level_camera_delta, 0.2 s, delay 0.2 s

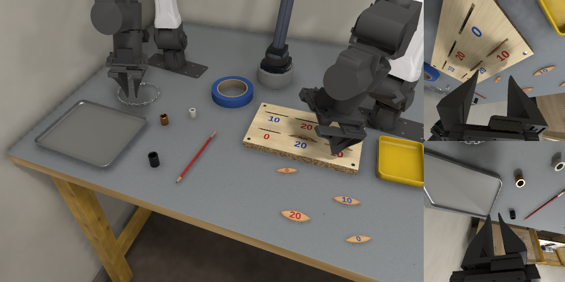R -202 457 631, -11 93 -35, 99 14 5, 16. L 224 505 510, -36 93 5, 15 11 -98, 62. Camera 568, -3 70 71, 100 5 0

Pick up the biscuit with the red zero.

R564500508474451517500 L474499490507454488500
